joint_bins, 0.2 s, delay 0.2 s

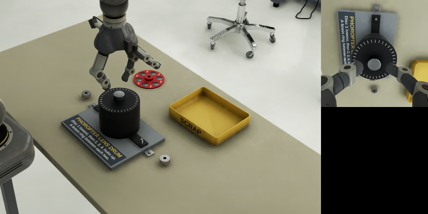R joints 16 -6 -6 120 -22 77 -38, 405 -144 177, 0 1 -100, 99 -11 0, 42, tips 0 -33 176, 30 122 160, 0 32 178, -30 122 159. Torso joints 656. Camera -417 -1040 1043, 59 52 -62, 68 -73 3

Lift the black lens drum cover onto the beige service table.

128 131 127 132 131 119 130 71 128 128 128 128 128 128 128 128 128 128 128 128 128
